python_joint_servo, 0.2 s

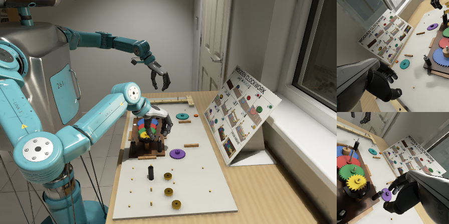R joints 48 45 -51 117 44 -70 29, 484 -156 116, 4 3 -100, 88 48 5, 31, tips 15 24 124, 24 70 126, 6 70 126. L joints 71 65 -74 110 65 -53 24, 505 272 134, 0 0 -100, -91 42 0, 26, tips 15 -26 124, 24 -67 126, 6 -68 125. Torso joints 361. Base. Camera 480 -863 564, 5 89 -45, 100 -6 -1
right.servo_j([0.843, 0.790, -0.889, 2.038, 0.773, -1.215, 0.510])
right.gripper.move(0.031)
right.move_thumb(0.015, 0.024, 0.124)
right.move_index(0.024, 0.070, 0.126)
right.move_middle(0.006, 0.070, 0.126)
left.servo_j([1.240, 1.130, -1.293, 1.912, 1.127, -0.925, 0.419])
left.gripper.move(0.026)
left.move_thumb(0.015, -0.026, 0.124)
left.move_index(0.024, -0.067, 0.126)
left.move_middle(0.006, -0.068, 0.125)
torso.move(0.361)
base.move(0.000, 0.000, 0.000)

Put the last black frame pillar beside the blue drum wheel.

right.servo_j([0.797, 0.921, -0.833, 2.084, 0.834, -1.189, 0.510])
right.move_thumb(0.015, 0.023, 0.125)
left.gripper.move(0.027)
left.move_index(0.024, -0.068, 0.125)
